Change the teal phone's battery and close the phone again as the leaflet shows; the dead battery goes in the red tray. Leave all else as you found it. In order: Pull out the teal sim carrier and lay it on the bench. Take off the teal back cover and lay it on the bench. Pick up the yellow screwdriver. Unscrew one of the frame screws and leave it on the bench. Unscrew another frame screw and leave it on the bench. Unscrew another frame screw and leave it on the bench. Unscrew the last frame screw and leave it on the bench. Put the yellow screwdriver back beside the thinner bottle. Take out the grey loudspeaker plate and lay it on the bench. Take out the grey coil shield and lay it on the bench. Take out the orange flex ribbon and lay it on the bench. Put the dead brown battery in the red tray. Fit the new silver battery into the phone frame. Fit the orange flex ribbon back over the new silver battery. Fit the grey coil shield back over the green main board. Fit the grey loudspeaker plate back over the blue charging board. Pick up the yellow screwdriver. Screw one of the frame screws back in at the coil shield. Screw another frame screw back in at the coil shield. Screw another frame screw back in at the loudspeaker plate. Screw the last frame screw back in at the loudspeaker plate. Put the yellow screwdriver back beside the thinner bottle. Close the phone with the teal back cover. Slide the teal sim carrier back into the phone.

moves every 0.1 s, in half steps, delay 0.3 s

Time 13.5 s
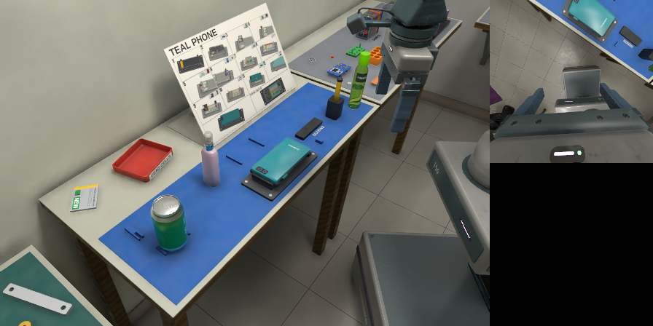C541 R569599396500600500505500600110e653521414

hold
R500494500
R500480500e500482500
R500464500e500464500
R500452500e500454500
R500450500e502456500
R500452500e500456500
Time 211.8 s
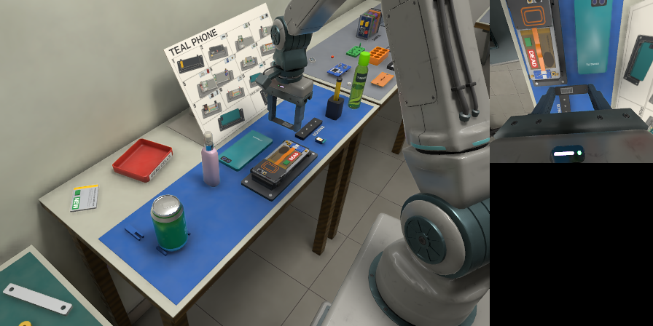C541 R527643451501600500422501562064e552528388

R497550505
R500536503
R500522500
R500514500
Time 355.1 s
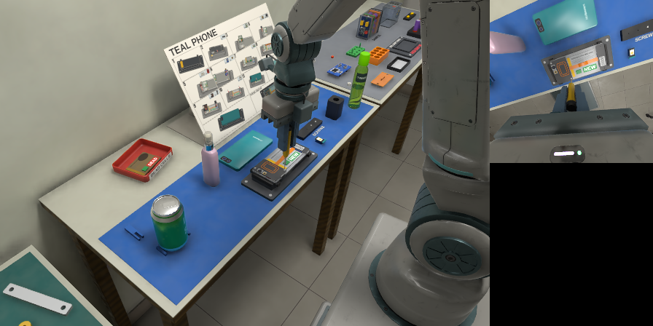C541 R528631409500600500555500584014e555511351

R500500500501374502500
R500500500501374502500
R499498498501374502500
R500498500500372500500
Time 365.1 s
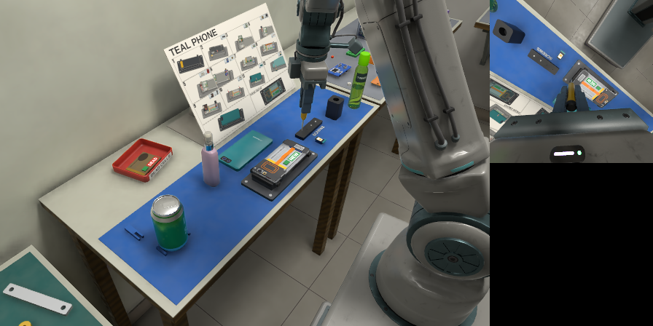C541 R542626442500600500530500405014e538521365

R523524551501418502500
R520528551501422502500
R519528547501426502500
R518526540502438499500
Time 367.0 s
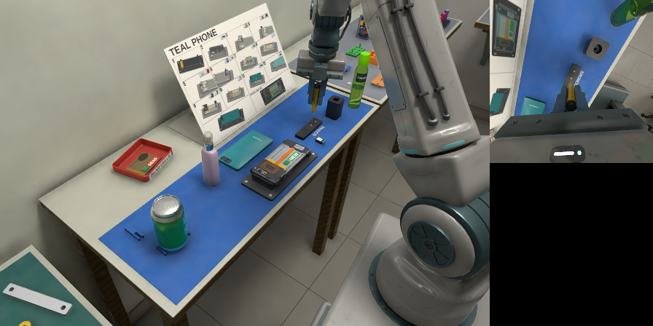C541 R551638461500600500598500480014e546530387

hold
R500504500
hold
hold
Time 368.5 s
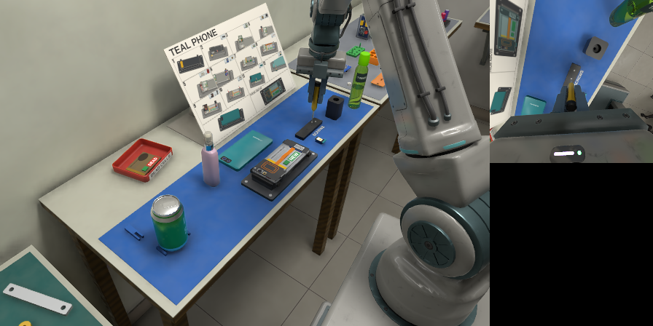C541 R551635461500600500598500480014e546529387

R491484487500456500500
R487478482500436500500
R483472477500420500500
R482470476500410500500
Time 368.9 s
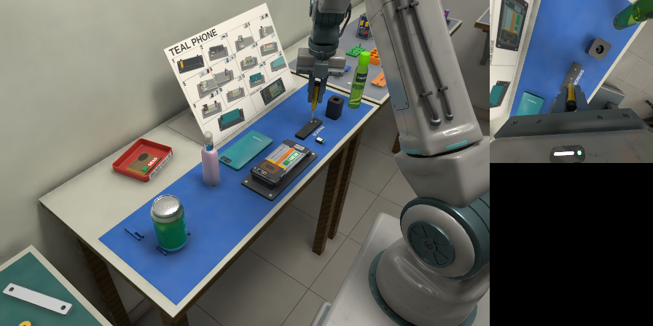C541 R550634459500600500600500496014e548528385

R484472475500404500500
R482478473500402500500
R481482474501402502500
R479486473501402502500
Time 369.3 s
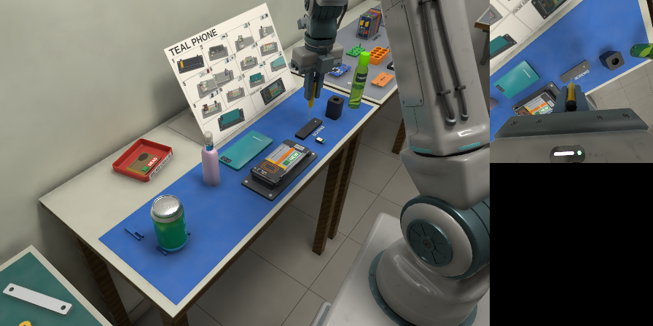C541 R546628455500600500583500555014e553523380

R481490474500402500500
R481494474500402500500
R481500474500402500500
R482502473500402500500
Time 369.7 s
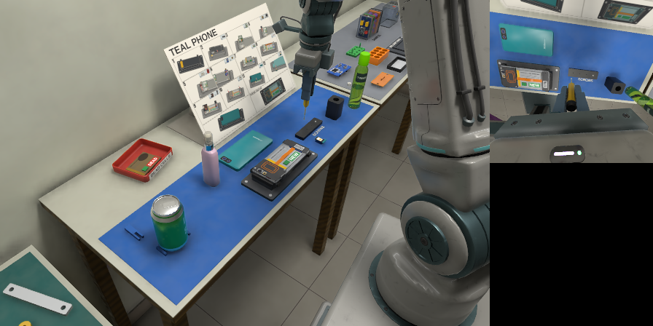C541 R542625449500600500529500596014e558519376

R479502473500400500500
R479504473500400500500
R481506474498402501500
R482508473498402501500e505496493
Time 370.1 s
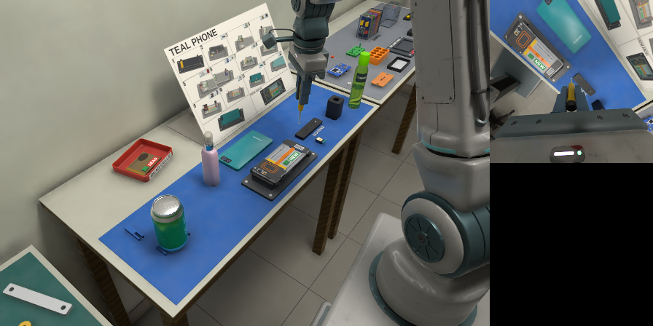C541 R538626444500600500460500592014e561518374

R482508476500404500500
R481510474501410502500
R486508480501424502500
R490508485500440500500
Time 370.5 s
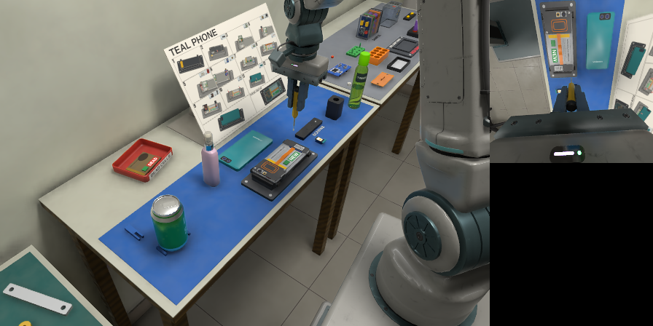C541 R534627438500600500410500544014e562517373

R491504489500460500500
R493504492500476500500
R499500496500488500500
hold
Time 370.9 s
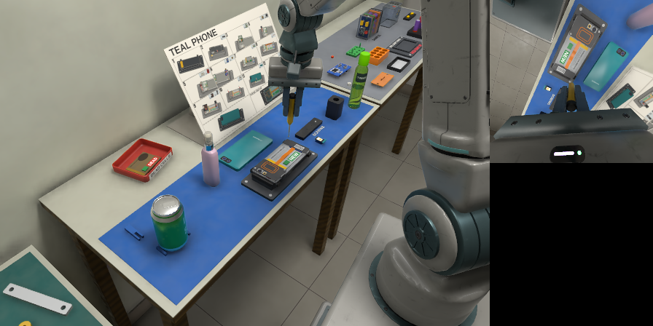C541 R531629435500600500400500502014e563516373

hold
hold
hold
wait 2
R500504503
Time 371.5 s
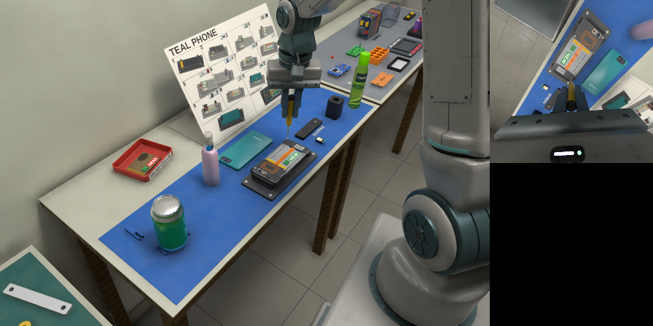C541 R531629435500600500400500496014e564516372

R500508506
R500510503
R500508500
R500506500
R500506500
R500506500
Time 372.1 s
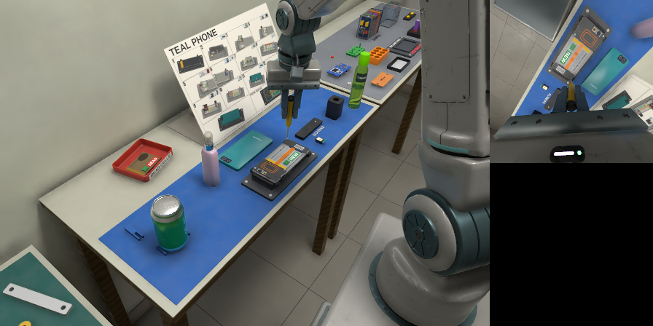C541 R531630435500600500400500496014e563517374

R500506500500508500500
R500504500500548500500
R500504500500594500500
R500504500499622498500
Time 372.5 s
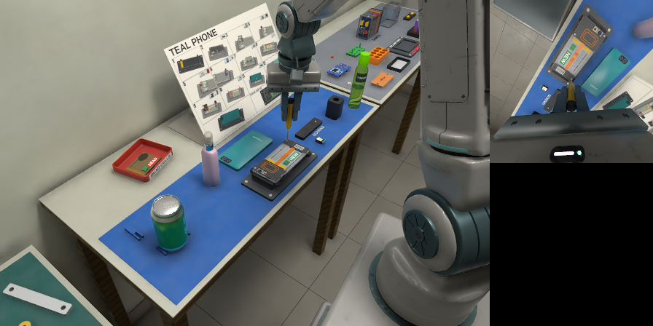C541 R531632435500600500400500497014e563517374

R500504500499628498500
R500504500499628498500
R500504500500628500500
R500504500500628500500
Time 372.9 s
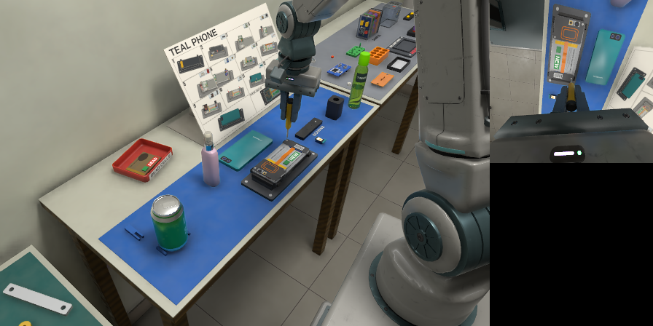C541 R531632435500600500419500558014e559517373

R498504501499628498500
R498504501499628498500
R500504500499628498500
R500504500500628500500
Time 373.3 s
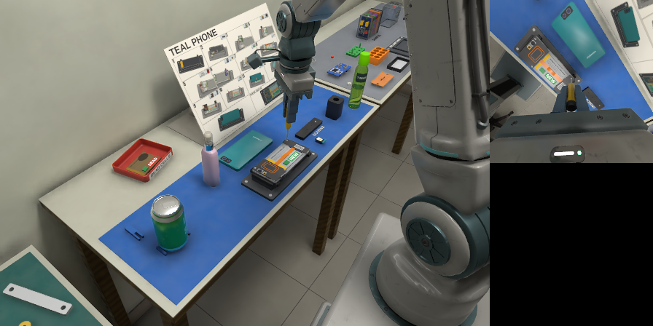C541 R531632435500600500495500600014e555518371

R500504500500628500500e467506489
R500504500499628498500
R500504500499628498500
R500504500499628498500
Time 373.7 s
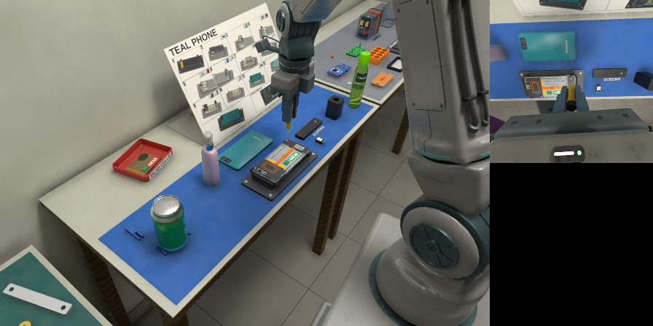C541 R531631436500600500575500567014e549518369

R500504500499628498500
R500504500500628497500
R500504500500628497500
R502504499499628498500
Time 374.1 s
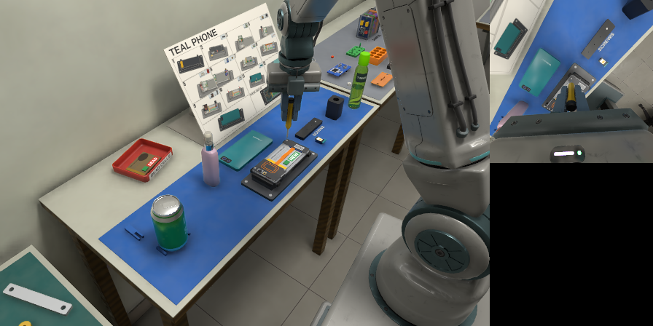C541 R531631436500600500599500483014e543519367

R502504499500628500500
R502504499499628498500e452520483
R500504500499628498500
R499504498497628497500
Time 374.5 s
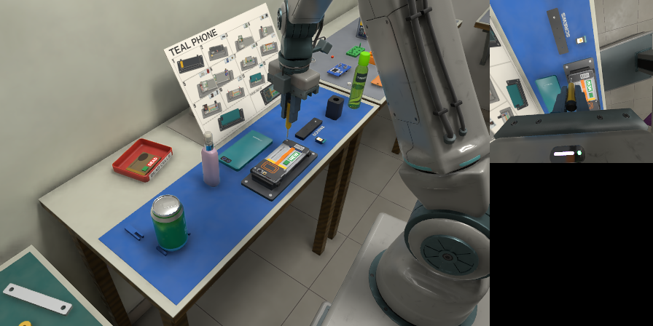C541 R531631436500600500549500413014e536521364

R499504498500628497500
R499504498500628497500
R500504500499620498500
R500504500499580498500
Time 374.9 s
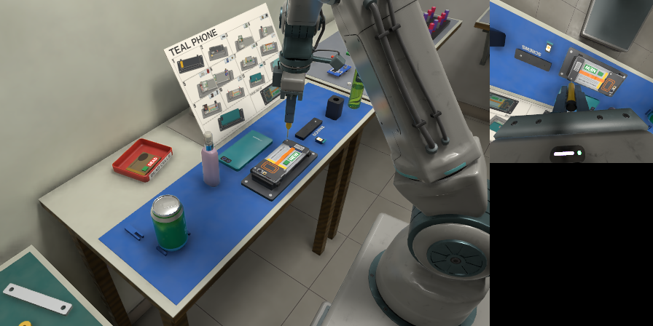C541 R532631436500600500452500412014e527526361

hold
hold
hold
hold
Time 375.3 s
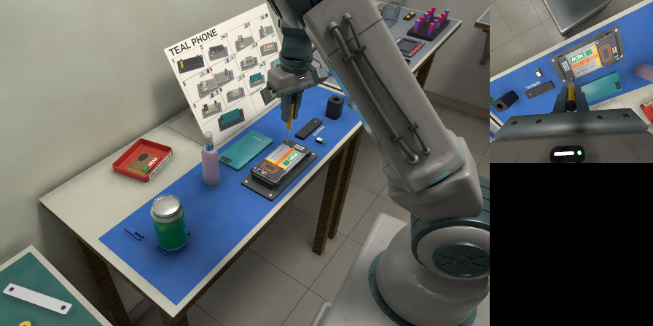C541 R532631436500600500412500452014e520530359

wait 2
R500500500
R500496500500492500500
R500494500500452500500
R502496499500406500500
R500498500501380502500
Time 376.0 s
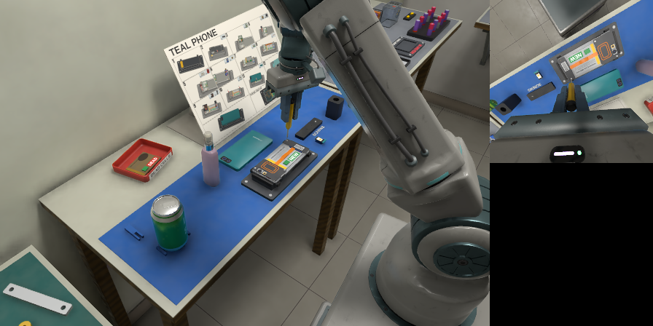C541 R531631436500600500413500451014e520530359

R500500500500374503500
R501498502500374503500
R501498502501374502500
R498498501501374502500
